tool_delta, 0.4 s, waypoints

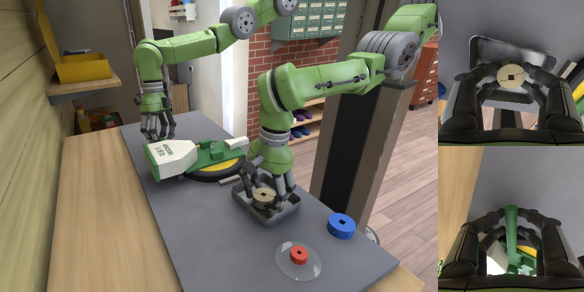R -198 344 688, 3 98 -20, 50 16 85, 16, tips 18 -16 146, 18 16 146, -18 17 146, -18 -16 146. L 92 371 439, -6 100 6, -72 -9 69, 36, tips 19 26 146, 18 -26 147, -18 -25 146, -18 26 146. Base. Camera 411, -2 48 88, 100 3 0

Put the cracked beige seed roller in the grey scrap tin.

R500500499500501500485t500509497i500486494m500488496r501512496 L498493461500500500508t500503500i500497500m500497500r500504500 B500500500
